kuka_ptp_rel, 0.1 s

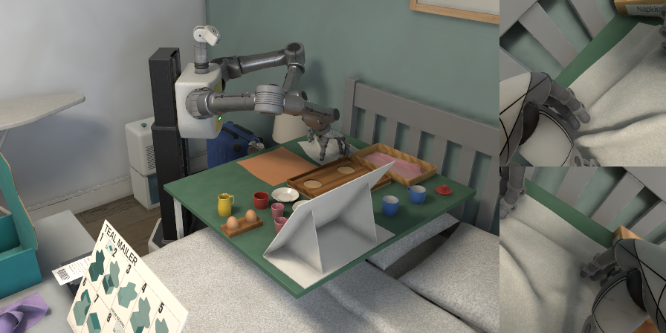R joints 99 64 -108 99 -96 30 -147, 643 -164 15, 1 1 -100, 87 49 1, 97, tips 10 -4 134, 24 106 136, 7 112 135, -11 108 132. L joints 98 33 -96 119 64 -90 135, 582 -8 18, -3 -2 -100, -90 -43 4, 48, tips 13 -19 134, 25 -83 136, 7 -83 135, -11 -83 131. Torso joints 554. Base. Camera 449 -2114 978, -8 88 -47, 100 8 -1

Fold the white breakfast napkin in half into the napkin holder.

R: PTP_REL {A1 -0.02, A2 0.19, A3 0.01, A4 0.18, A5 -0.03, A6 0.01, A7 -0.02}
R: GRIP(37.7)
R: SET_thumb({thumb_x 1.4, thumb_y 6.9, thumb_z -1.3})
R: SET_index({index_x -0.5, index_y -4.1, index_z 0.4})
R: SET_middle({middle_x 0.1, middle_y -1.6, middle_z 0.1})
L: PTP_REL {A1 -0.02, A2 -0.03, A3 -0.01, A4 -0.09, A5 0.01, A6 0.03, A7 -0.06}
L: GRIP(47.9)
